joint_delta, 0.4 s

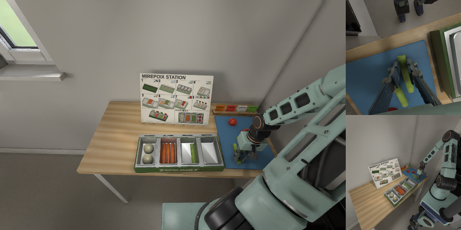R joints 57 37 25 129 -41 23 8, 330 -203 896, 0 1 -100, 8 100 1, 20. Torso joints 444. Base. Camera -1 134 1579, 67 -1 -74, -1 -100 0

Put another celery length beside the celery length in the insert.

R518478522509519515485495
